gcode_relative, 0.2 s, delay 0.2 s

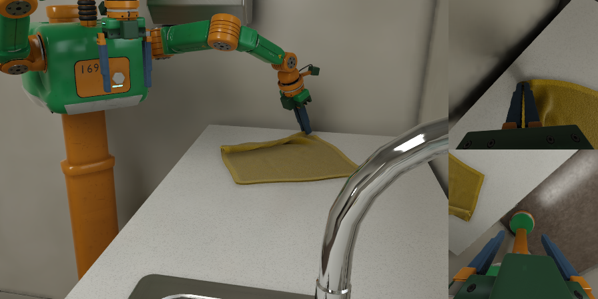R 280 6 1133, 0 0 -100, 0 -100 0, 80. L 275 539 936, -2 43 -90, 100 3 -1, 4. Camera 1197 -337 1341, -79 51 -35, 54 84 0

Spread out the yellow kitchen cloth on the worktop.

T1 G91 G1 X-1.3 Y-1.6 Z0.3 A0.1 B-0.1 C0.1 S80.0
T2 G91 G1 X29.8 Y-7.9 Z18.9 A1.1 B1.3 C-4.5 S5.1
